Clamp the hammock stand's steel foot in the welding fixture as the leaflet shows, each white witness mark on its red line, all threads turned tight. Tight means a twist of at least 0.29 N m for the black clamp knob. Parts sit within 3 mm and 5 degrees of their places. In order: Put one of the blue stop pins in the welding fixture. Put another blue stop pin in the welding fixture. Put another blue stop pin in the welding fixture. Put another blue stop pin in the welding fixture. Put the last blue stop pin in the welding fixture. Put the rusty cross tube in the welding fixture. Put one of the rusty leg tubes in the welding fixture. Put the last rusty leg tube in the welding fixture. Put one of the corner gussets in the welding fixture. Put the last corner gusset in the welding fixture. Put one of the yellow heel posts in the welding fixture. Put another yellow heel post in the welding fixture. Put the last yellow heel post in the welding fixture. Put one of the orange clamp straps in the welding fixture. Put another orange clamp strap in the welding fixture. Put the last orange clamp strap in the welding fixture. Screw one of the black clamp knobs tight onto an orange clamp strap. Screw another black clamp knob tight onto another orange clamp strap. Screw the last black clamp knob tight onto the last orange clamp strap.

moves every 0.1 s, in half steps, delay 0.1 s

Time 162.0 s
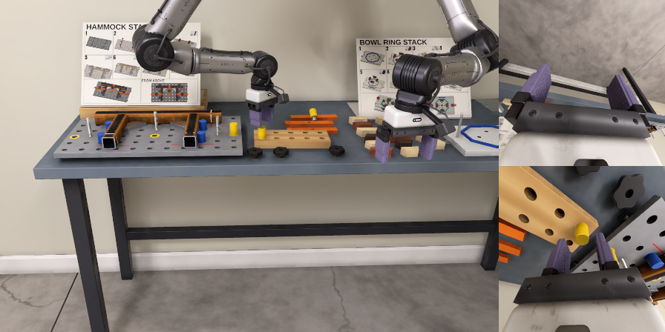C526 R511632593500600500433500426043e437566563 L584607479500600500402500480094e641564538

R500532500
R500518500
hold
hold
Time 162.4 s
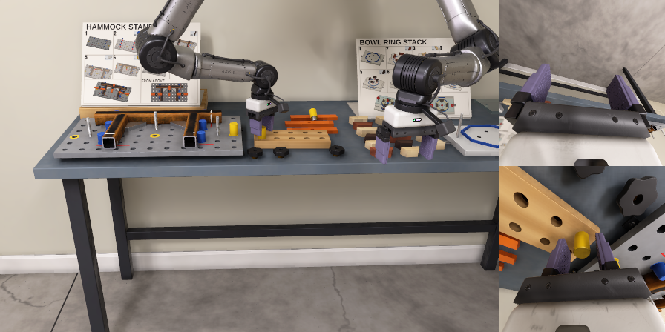C526 R511638593500600500433500426043e439567563 L584607479500600500402500480094e641564538

R500500500502500501460
R500500500502500501460
R500500500500500500460
R500500500500500500461
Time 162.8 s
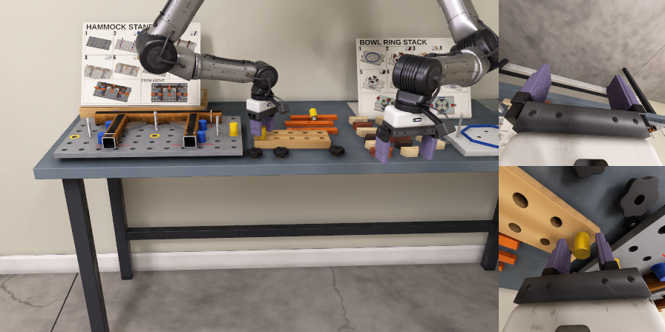C526 R511638593500600500433500426034e439567563 L584607479500600500402500480094e641564538

hold
hold
R500498500
R500490500
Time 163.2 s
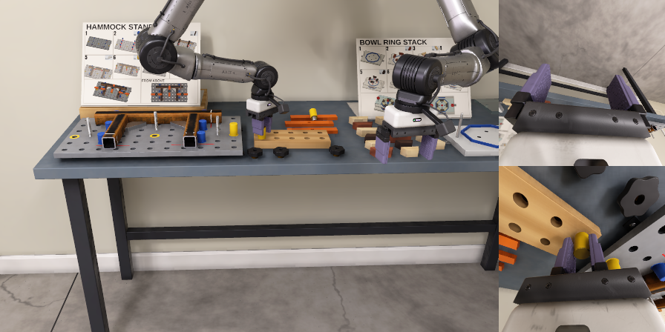C526 R511638593500600500433500426024e439567563 L584607479500600500402500480094e641564538

R500480500
R500476500
R500474500
R499460502
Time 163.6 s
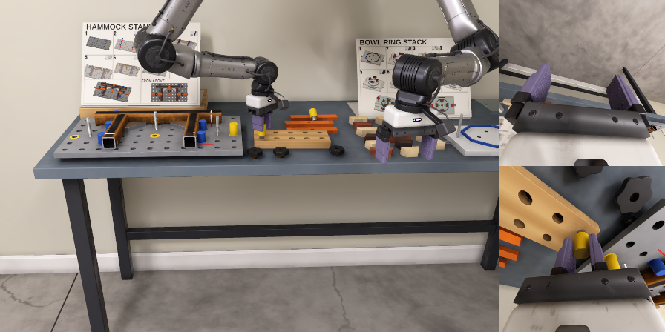C526 R511633593500600500433500426024e438566563 L584607479500600500402500480094e641564538

R493444501500502500500
R479426498498508499500
R461416498498512499500
R436422498500518500500
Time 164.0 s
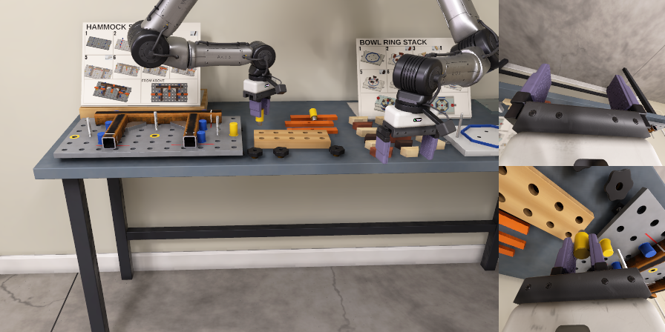C526 R508620593500600500430500428024e434563564 L585607479500600500402500480094e641564538

R417440497500526500500
R402462496500530500500
R394476497500532500500
R393488496500532500500
